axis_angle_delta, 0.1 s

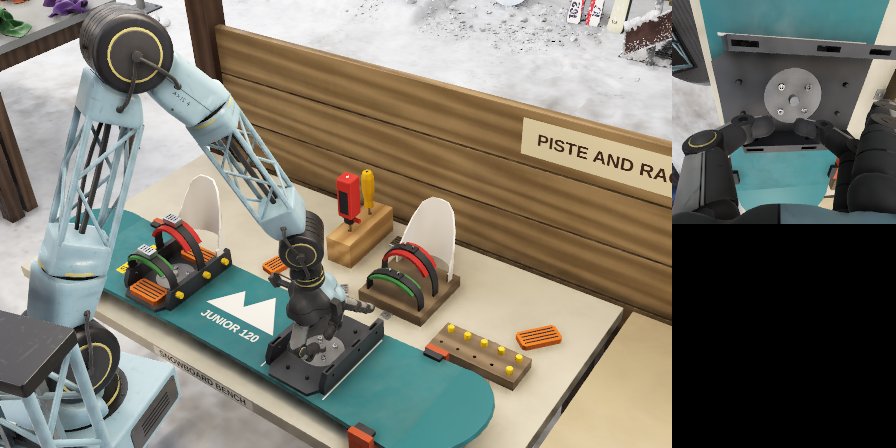R 420 -290 103, 10 -3 -100, 95 -29 10, 23, tips 0 -24 159, 30 117 164, 0 22 161, -30 123 159. Base. Camera -652 -810 1239, 75 33 -58, 36 -93 -6

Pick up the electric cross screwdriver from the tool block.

gripper: 10.3; thumb: 0.0 -4.9 2.0; index: 0.0 0.7 -0.6; middle: 0.0 5.1 1.9; ring: 0.0 0.3 -0.3
base: 0.0 0.0 0.0
